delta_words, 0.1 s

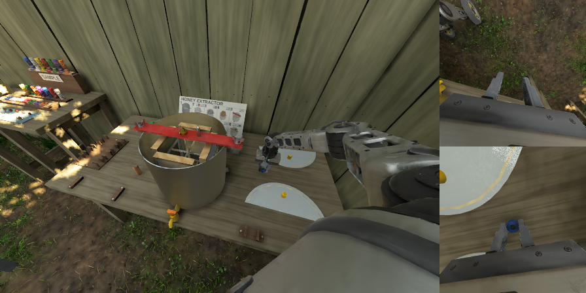R 233 632 479, 0 100 0, -97 0 25, 24. L -554 472 59, 0 100 -1, -99 0 14, 40. Base. Head -28 44. Camera 672, 0 69 72, 100 0 0

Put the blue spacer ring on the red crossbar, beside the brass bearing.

R left 13 up 55 away 2 ccw 1 close 24 L right 0 B500500500
